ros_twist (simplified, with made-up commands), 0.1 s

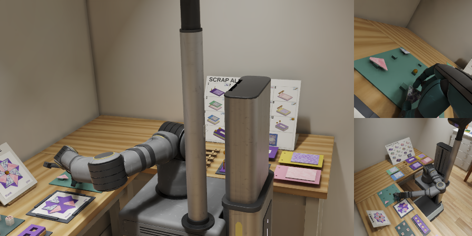R 476 -40 27, 25 -14 -96, 10 -98 17, 18, tips 14 17 91, 14 59 92, 5 37 55. Base. Camera -411 1059 734, 38 -86 -34, -92 -39 -5

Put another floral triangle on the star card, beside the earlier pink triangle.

twist: {linear: {x: -0.038, y: 0.192, z: 0.002}, angular: {x: 0.19, y: 0.34, z: -0.38}}
gripper: {position: 0.003}
thumb: {thumb_x: 0.000, thumb_y: 0.000, thumb_z: 0.000}
index: {index_x: 0.000, index_y: 0.000, index_z: 0.000}
middle: {middle_x: 0.000, middle_y: 0.000, middle_z: 0.000}
cmd_vel: {linear: {x: 0.000, y: 0.000}, angular: {z: 0.00}}
